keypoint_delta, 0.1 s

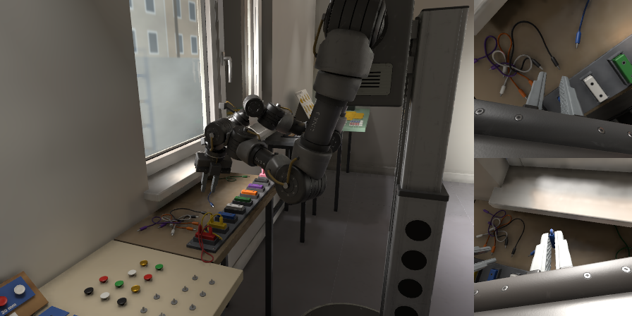R -85 296 1200, -68 73 3, 2 -3 100, 8. L -105 391 1020, -23 95 20, 95 17 27, 22. Base. Camera 1235, -1 27 96, 100 2 0

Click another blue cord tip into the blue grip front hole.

R500500501501500507500500491 L500500501 B500500467
